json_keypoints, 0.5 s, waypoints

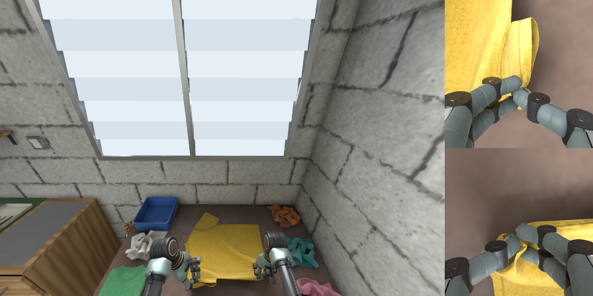R 466 -181 65, -4 9 -100, 0 100 9, 0, tips 0 -6 142, 12 6 144, -12 7 144. L 433 112 117, 1 -38 -93, -100 0 -2, 0, tips 0 3 141, 12 -6 145, -12 -7 145. Base. Head 0 28. Camera 145 0 880, 88 0 -47, 0 -100 0
{"right": {"points": [470.7, -191.4, 184.1, 466.4, -190.7, 63.8, 466.3, -170.8, 65.5], "thumb": [0.0, -6.2, 142.3], "index": [11.5, 6.1, 143.9], "middle": [-11.5, 7.1, 144.3]}, "left": {"points": [431.8, 157.0, 227.7, 423.4, 112.0, 116.4, 443.4, 111.9, 116.7], "thumb": [0.0, 3.2, 141.2], "index": [11.5, -5.6, 144.7], "middle": [-11.5, -7.4, 144.8]}, "base": [0.0, 0.0, 0.000], "head": [0.001, 0.487]}

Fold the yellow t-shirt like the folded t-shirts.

{"right": {"points": [487.7, -188.2, 186.1, 482.3, -188.7, 65.8, 482.3, -168.7, 67.4], "thumb": [0.0, 16.7, 127.4], "index": [11.5, -11.0, 135.0], "middle": [-11.5, -12.2, 134.9]}, "left": {"points": [463.4, 156.3, 233.0, 453.4, 112.0, 121.5, 473.4, 111.9, 121.5], "thumb": [0.0, -17.7, 128.0], "index": [11.5, 14.1, 133.8], "middle": [-11.5, 12.7, 134.5]}, "base": [0.0, 0.5, 0.000], "head": [0.001, 0.490]}
